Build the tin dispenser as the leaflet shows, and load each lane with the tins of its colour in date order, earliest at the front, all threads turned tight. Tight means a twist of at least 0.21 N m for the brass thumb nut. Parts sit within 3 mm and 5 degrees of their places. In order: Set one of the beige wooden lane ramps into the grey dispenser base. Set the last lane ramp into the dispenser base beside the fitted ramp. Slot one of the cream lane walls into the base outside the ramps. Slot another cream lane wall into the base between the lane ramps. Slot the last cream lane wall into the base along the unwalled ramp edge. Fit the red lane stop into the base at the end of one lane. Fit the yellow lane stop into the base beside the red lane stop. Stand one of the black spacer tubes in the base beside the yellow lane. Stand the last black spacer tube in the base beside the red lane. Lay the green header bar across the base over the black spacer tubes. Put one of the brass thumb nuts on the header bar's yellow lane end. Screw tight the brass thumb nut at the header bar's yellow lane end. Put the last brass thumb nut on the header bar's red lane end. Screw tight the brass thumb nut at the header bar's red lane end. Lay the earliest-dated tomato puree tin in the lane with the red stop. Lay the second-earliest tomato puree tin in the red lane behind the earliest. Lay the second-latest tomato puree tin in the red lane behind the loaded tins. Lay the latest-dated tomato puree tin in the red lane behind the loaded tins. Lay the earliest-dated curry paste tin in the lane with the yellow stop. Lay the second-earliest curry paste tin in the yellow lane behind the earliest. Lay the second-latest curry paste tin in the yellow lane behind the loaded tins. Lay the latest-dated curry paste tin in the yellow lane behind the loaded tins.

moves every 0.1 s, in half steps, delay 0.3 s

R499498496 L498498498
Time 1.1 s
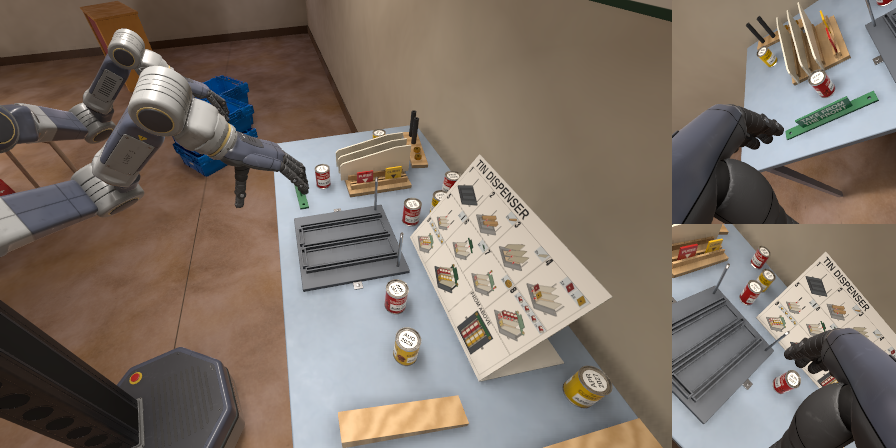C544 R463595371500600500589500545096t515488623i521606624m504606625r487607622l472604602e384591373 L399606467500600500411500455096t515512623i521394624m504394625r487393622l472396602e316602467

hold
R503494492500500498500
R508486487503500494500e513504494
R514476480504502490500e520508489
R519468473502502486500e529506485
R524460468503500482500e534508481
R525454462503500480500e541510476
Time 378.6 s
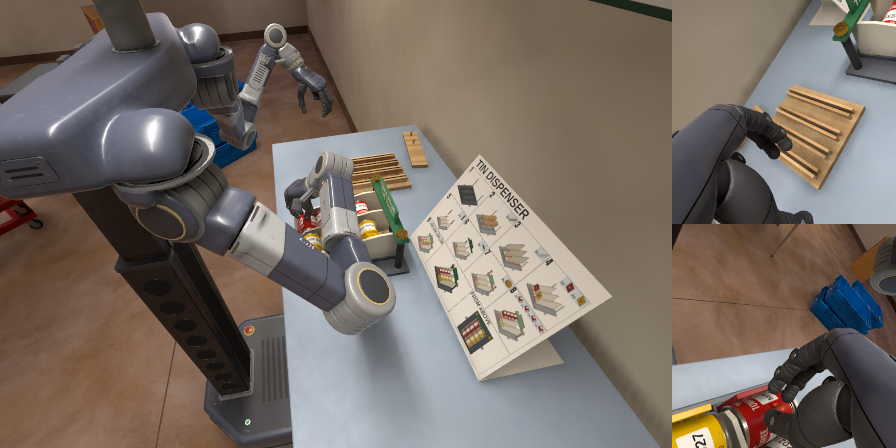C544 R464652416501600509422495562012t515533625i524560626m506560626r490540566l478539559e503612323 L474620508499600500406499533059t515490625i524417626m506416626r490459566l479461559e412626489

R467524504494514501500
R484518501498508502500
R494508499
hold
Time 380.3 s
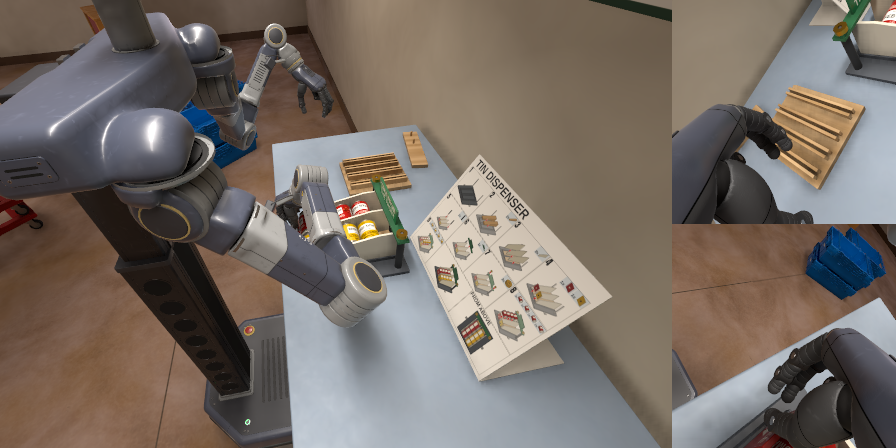C544 R458663419501600500434501575012t516534625i524560626m506560626r491540566l478539559e500617328 L474620508499600500406499533059t515490625i524417626m506416626r490459566l479461559e412626489

R494500497
R492500497
R492500497
hold
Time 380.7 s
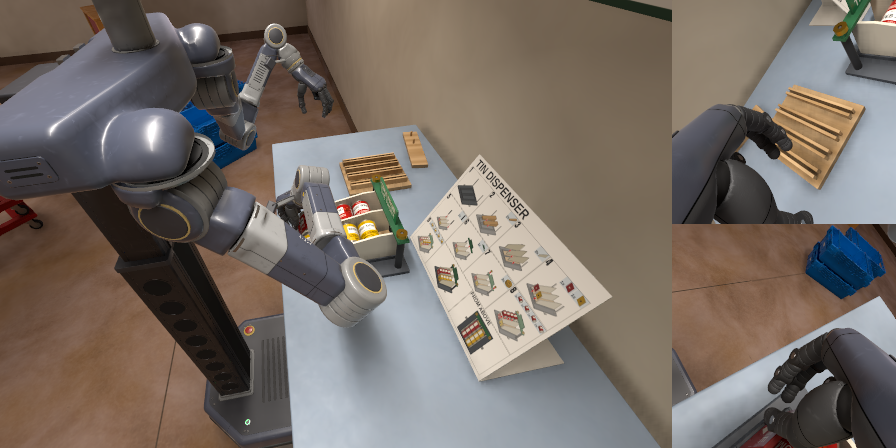C544 R458663419501600500434501575012t516534625i524560626m506560626r491540566l478539559e500617328 L474620508499600500406499533059t515490625i524417626m506416626r490459566l479461559e412626489

R492498497t501500500
R489494496
R487488496
R481480495
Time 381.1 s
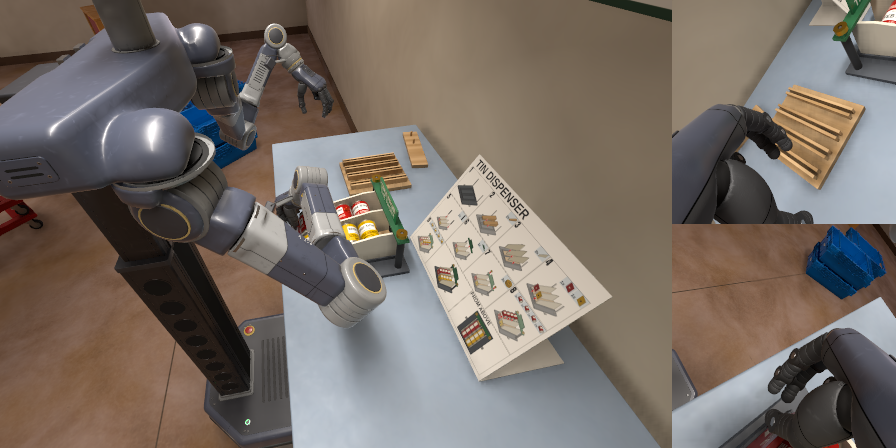C544 R457663419501600500434501575012t514533625i524560626m506560626r491540566l478539559e500617328 L474620508499600500406499533059t515490625i524417626m506416626r490459566l479461559e412626489

R479476494
R485482495
hold
hold
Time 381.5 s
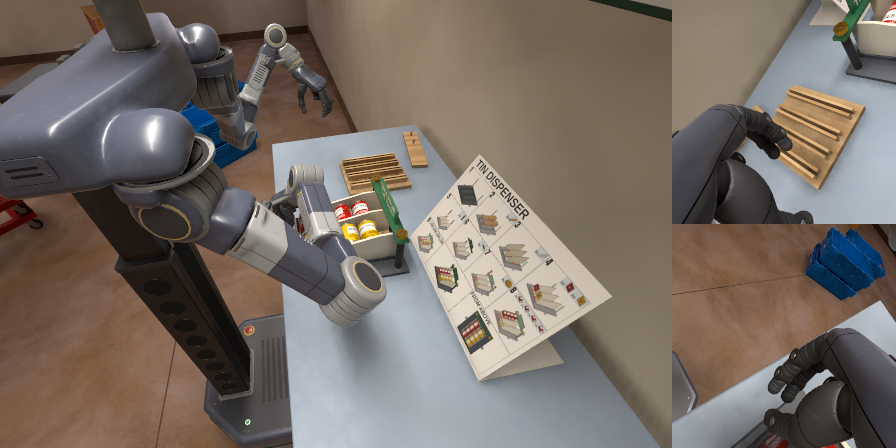C544 R454660419501600500434500575012t515533625i524560626m506560626r491540566l478539559e500617329 L474620508499600500406499533059t515490625i524417626m506416626r490459566l479461559e412626489

hold
R511488486504500501500
R527476472512500502500
R549472454520500503500
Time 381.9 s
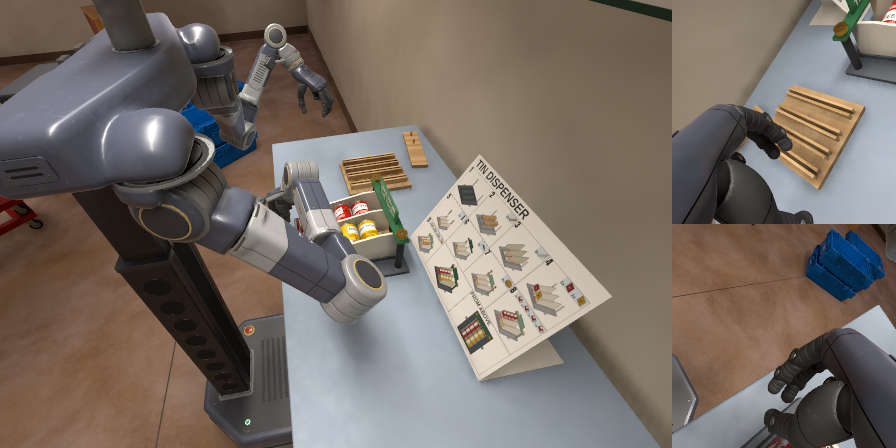C544 R453659418501600500434501575012t515533625i524560626m506560626r491540566l478539559e500617330 L474620508499600500406499533059t515490625i524417626m506416626r490459566l479461559e412626489

R566474436525500506500
R575474430529500507500
R577474430532500505500
R577474430532500505500e420502411
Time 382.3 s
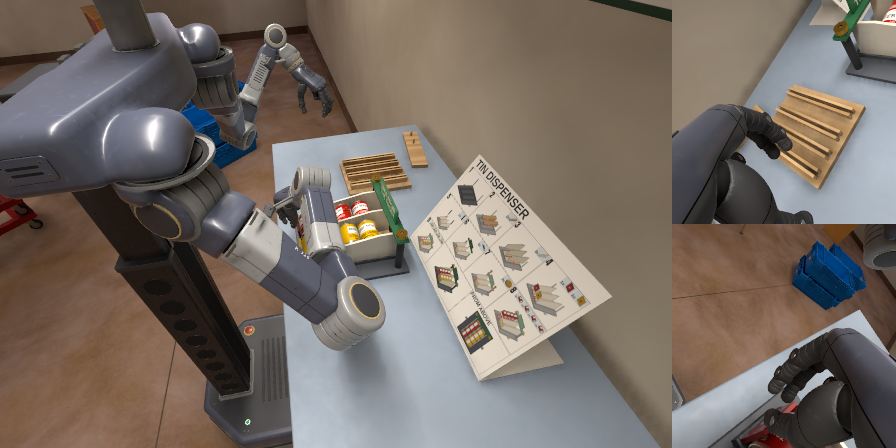C544 R463653410497599514434488575012t515533625i524560626m506560626r491540566l478539559e496615309 L474620508499600500406499533059t515490625i524417626m506416626r490459566l479461559e412626489

R579476430530500505500e420510436
R579478428532498505500e428512459
R579482430533498508500e441516478
R570498437533500508500
